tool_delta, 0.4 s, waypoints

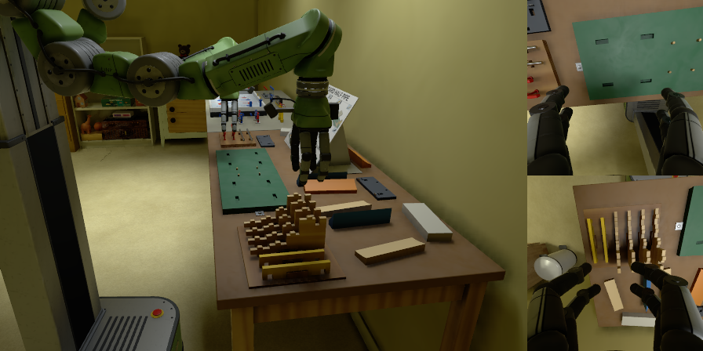R 91 270 702, 0 100 -1, -12 1 99, 55, tips 18 -41 147, 18 31 147, -18 31 147, -18 -31 147. L -122 332 1337, 0 100 0, 3 0 -100, 126, tips 18 74 147, 18 -74 147, -18 -74 147, -18 74 147. Base. Camera 1259, 0 37 93, 100 0 0

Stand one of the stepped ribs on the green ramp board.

R490580539500500500471t500519500i500487500m500487500r500513500 L499501500500500502500
